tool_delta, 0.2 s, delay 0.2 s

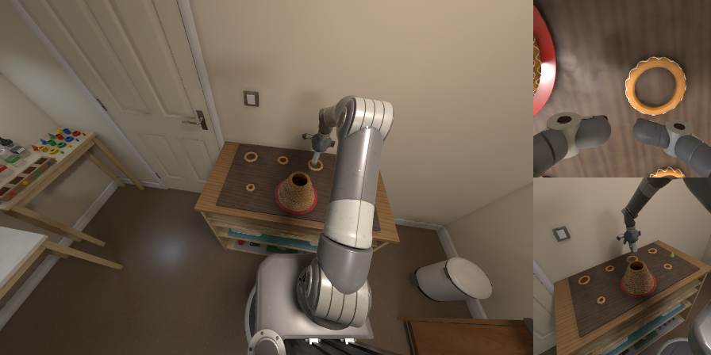R 283 741 704, 2 100 5, 42 -5 91, 18, tips 0 -22 158, 30 125 157, 0 19 160, -30 122 159. Base. Camera 872, 0 79 61, 100 0 0

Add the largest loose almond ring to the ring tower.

R498518564500500500500t500500500i500500500m500500500r500503497 B500500500
